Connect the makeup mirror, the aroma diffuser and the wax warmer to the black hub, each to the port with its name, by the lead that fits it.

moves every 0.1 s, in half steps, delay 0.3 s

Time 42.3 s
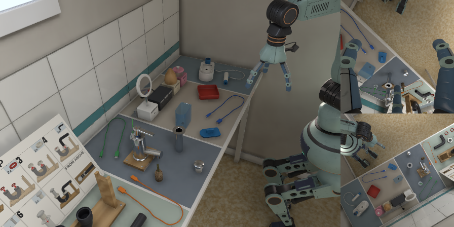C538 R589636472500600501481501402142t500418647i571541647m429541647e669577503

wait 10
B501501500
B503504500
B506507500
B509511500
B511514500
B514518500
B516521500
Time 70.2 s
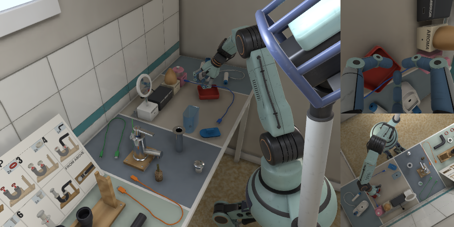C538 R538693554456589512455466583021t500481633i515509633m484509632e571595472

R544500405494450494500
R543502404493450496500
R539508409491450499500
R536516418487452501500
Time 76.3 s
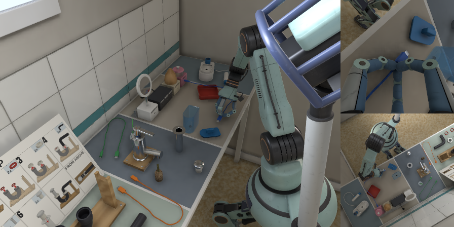C538 R557707507469584455405473516001t500490632i505503630m492506633e573595473

hold
hold
R497500501
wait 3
R497492501503506502500t500507496i493496495m509493493
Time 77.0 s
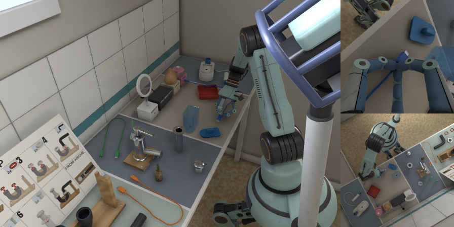C538 R557707507469584455405473516001t500490632i505503631m492506633e573595473

R496480502508514503500t500509494i490494493m512492490
R492462505511524505500
R487448506515534507500t500510493i490494492
R478436508518542509500
R469432511520548510500
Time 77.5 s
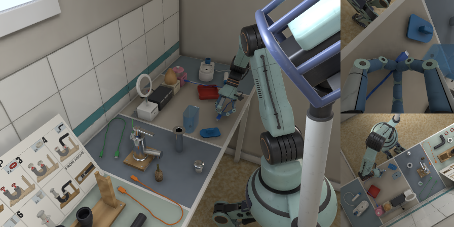C538 R556704508465585461407471521001t500490633i505503631m492506633e574591467

R457444520516548512500
R443458530511548516500
R426476541504546519500t500511492i489494491m513491488
R416488546501542520500t500512492i488493490m515490487
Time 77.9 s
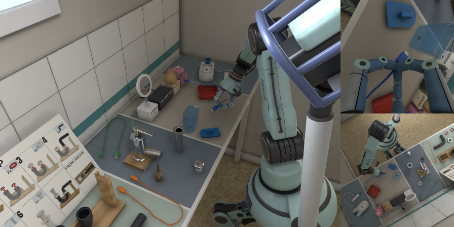C538 R550691511450586486420461545001t500491633i504503631m492506633e575583450

R408496548497540519500t500513490i486492488m517489485
R405500548493540522500t500514490i485491487m517489484
R408504548490540522500
R411508545489538521500t500514489
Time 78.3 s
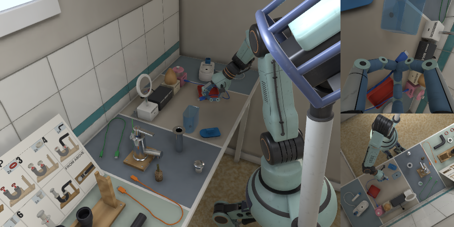C538 R534686520439579508445450567001t500491633i504503631m492506633e572583448

R426516538486536517500
R441526529484534514500
R457538520484530511500
R471548512483528508500
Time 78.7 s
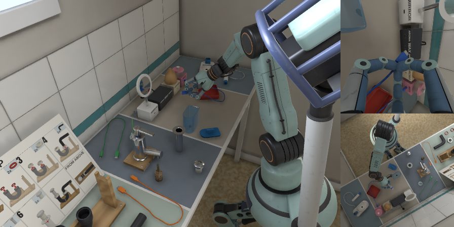C538 R514687531432570521474450583000t500491633i504503631m492506633e567587454

R480554509480528506500
R486552507481526504500t500513491i487492489m516489486
R487548506483522504500t500510493i490493492m513491489
R491540503489518502500
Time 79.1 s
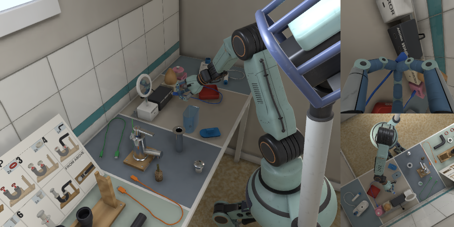C538 R506694534433569527495459591000t500491633i504503631m492506633e563590458

R493528503492514502500t500511492i489493491
R496516502494508501500
R497508501497504501500
hold
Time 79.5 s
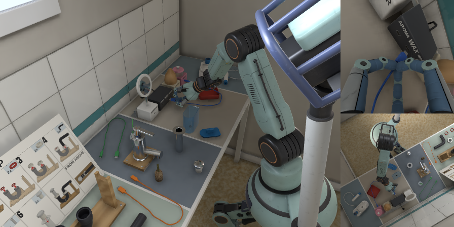C538 R504705536436571530513472595000t500491633i504503631m492506633e558595464

hold
hold
R499502502501500503500
R495504504502500508500
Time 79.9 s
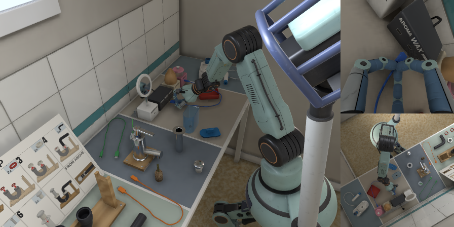C538 R503706536437571531516474595000t500491633i504503631m492506633e558595464

R492504505503500514500
R491502506504502512500
R491502506502502508500
R490500505
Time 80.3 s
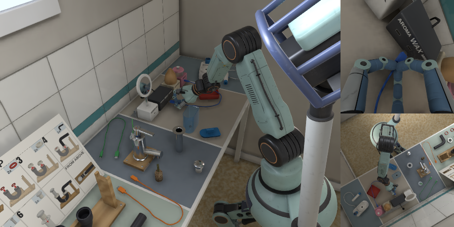C538 R502707537433567531518474595000t500491633i504503631m492506633e558597466

R491500506
R491500503
R491500503
R488500507i488493490m514490488
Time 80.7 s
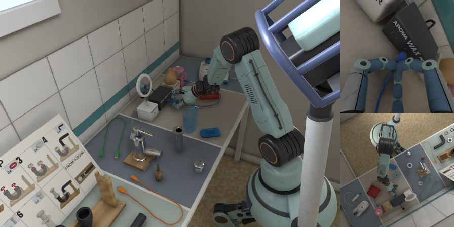C538 R500707538431564532520474594000t500491633i504503631m492506633e557598468

R486500507t500513491i487492489m516489486
R483500508t500514489i486491487m518488484
R480500509i485491486m519488483
R480500509
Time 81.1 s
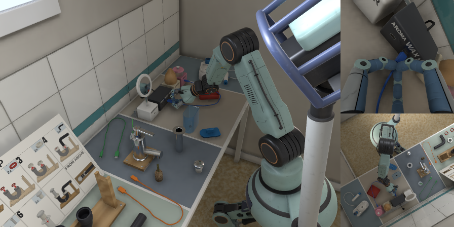C538 R499707539431564532520474594000t500491634i504503631m491506634e556598468

R477500509
R475502513
R478500512
R472500513
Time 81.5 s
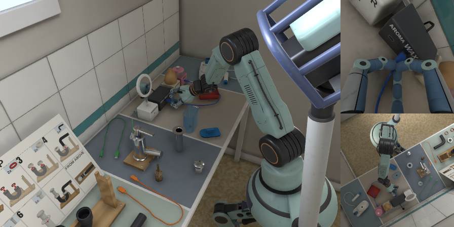C538 R497707539431565532520474594001t500490633i504503630m491506633e556599468

R469502516
R496502502500500500500
hold
hold
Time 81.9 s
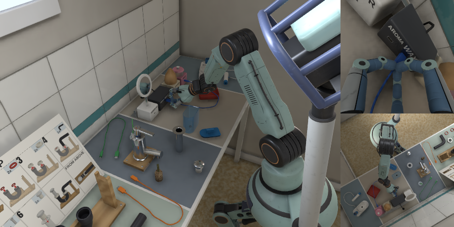C538 R497707540431565532519474594001t500489632i504502630m491505633e555599468

hold
hold
hold
R498500499502500501500
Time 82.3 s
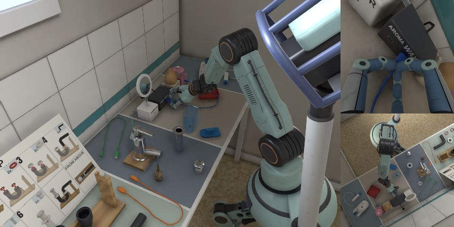C538 R497707539431565532519474595000t500490633i504502630m491505634e556599468

R504500498
R504502498
Rt500512492i489493491m515491487
Rt500513491i488492490m516490486
Rt500514490i486492488m517489484
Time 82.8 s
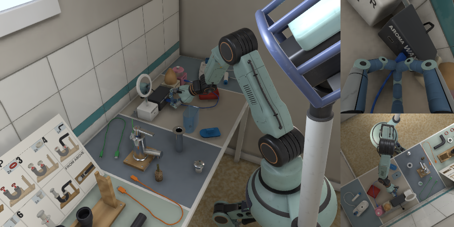C538 R497707539431564533519473594000t500491633i504503631m491506634e556599468

Rt500514489i486491487m518489483
Rt500509492i491494491m512492488
Rt500499497i503501498m502498495
R504500498t500492499i511505501m494502498
Rt500491499i512506502m492503499
Rt500491501m491504501
Rt500496500i504503501m496502501
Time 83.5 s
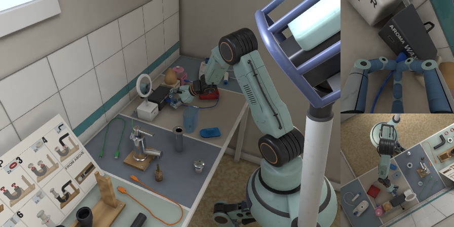C538 R497707539431564533519473594002t500490633i505503630m492506633e556599468

Rt500499500
hold
Rt500501500
hold
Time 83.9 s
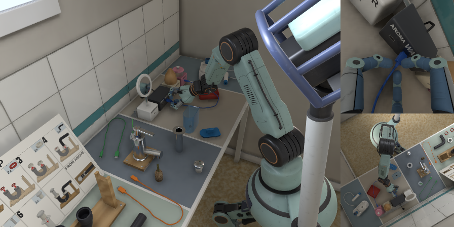C538 R498707539431564533519473594020t500482633i515509633m484509633e556598468

R501498498
R503492499
R506482499502500501500
R507472497505500503500t500494500i506503500m495503500
R507458493510494499500t500485502i516509505m485509505
R508444491517488496500t500481509i522512512m478513512
R510432488523478493500t500472513i525514513m475514513
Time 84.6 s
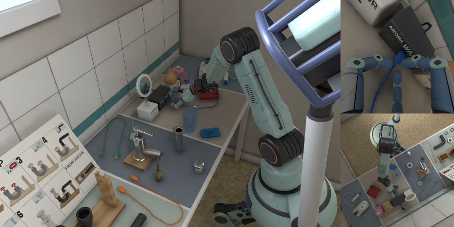C538 R499703538430563534520472594022t500481633i516510632m484509633e557596466

R511424486530470491500
R511422483536464485500t500486506
R509420482540460483500
R509418482541458481500m499501500
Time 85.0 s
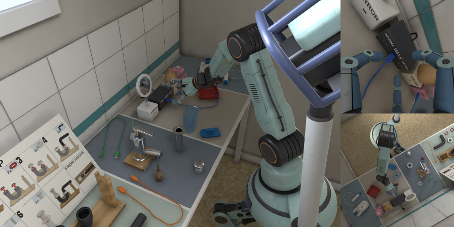C538 R501691536428561533507458591073t500457643i539522645m461523645e561591459

R510420480542458479500
R510422480542460479500
R509422482543460478500
R509424482544460476500
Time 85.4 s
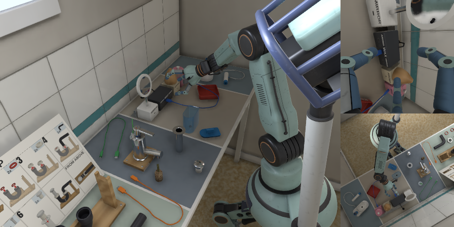C538 R503672532427562529470433568087t500448647i545526646m455526647e568584445

R510428478541462477500
R514438471538462474500
R519450460537462472500
R525466450535460468500
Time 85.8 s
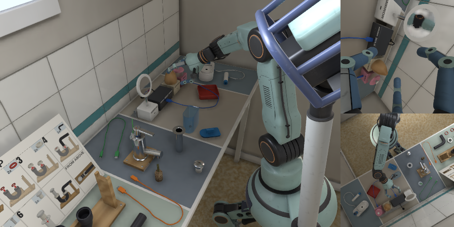C538 R505655528429565528442424531087t500448647i545526646m455526646e572580434

R529484440532460466500
R531504441525460464500
R529520447519460462500
R523538460514460464500
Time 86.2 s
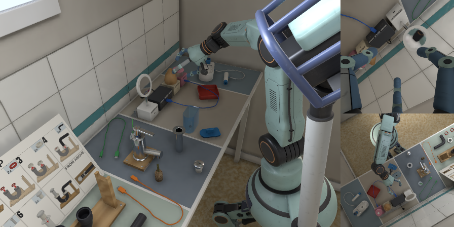C538 R510648519436572526424435496087t500448647i545526646m455526646e575579425

R515550469509460463500
R510560478505460463500
R507566481504458464500
R508568484501456465500
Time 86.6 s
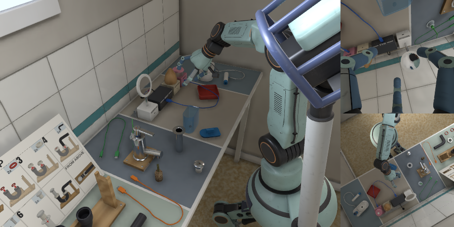C538 R517655507453586518417463459088t500448647i545526646m455526646e578578419

R508568484499454464500
R506568483499454464500
R506568483498454466500
R505558484498458470500
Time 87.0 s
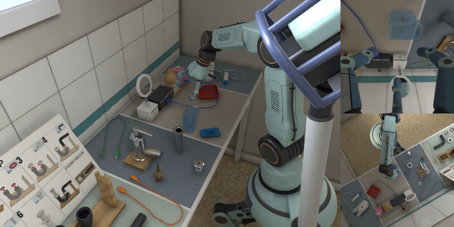C538 R519670503473596507428485432088t500448647i545526646m455526646e574579427

R503550488497464475500
R503534492499474483500
R503522495500482488500
R502510497
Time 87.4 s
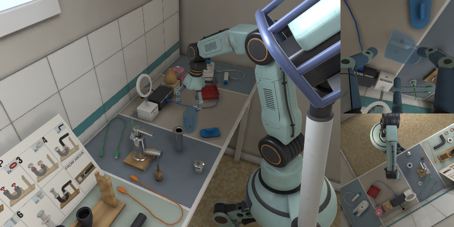C538 R521683500495600501451498413088t500448647i545526646m455526646e567582435

hold
R500500500500500500500
hold
R500504500
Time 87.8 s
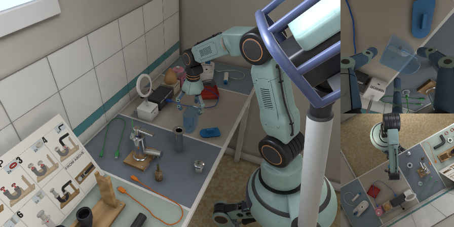C538 R522686499500600501459501409088t500448647i545526646m455526646e566582437

R497522501
R496538502
R497538501
R500526500
R500512500
hold
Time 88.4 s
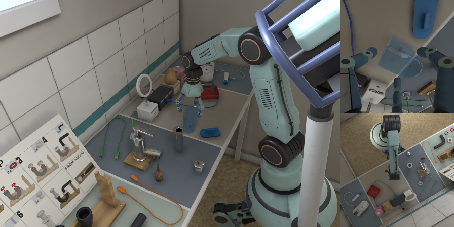C538 R521690499500600500458500409088t500448647i545526646m455526646e564583439

hold
R500500500t500505500i495498500m504497500
hold
Ri495497500m504497500
Rt500505499i496497499m504498500
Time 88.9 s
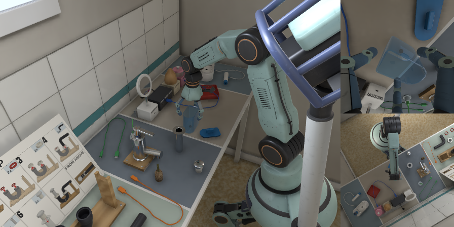C538 R521693499500600500458500409087t500448647i545526646m455526646e563584440

Rt500505498i496497498m505498499
Rt500505497i496498497m504498498
Rt500505495i495497494m504498496
Rt500505494i495498494m505497494
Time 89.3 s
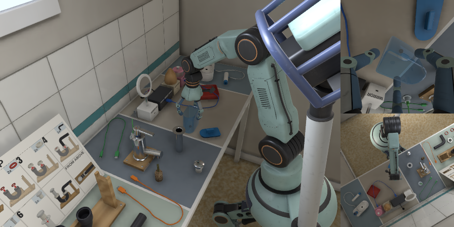C538 R521694499500600500458500409075t500455646i539522646m460523646e563584440

Rt500505494i496498494m504498494
Rt500504497i499499500m502499500
Rt500504501i495497501m505497502
Rt500506501i491494500m509494501
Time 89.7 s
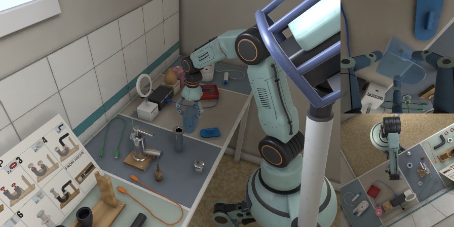C538 R521694499500600500458500409064t500460641i534520640m465520642e563584440

Rt500507500i489493498m511493498
Rm511495497
Ri490495497
hold
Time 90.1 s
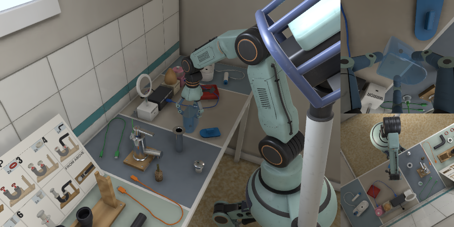C538 R521694499500600500458500409062t500462641i533519641m465519643e563584440

hold
R503500502
R508500503
R515500507
R521498509
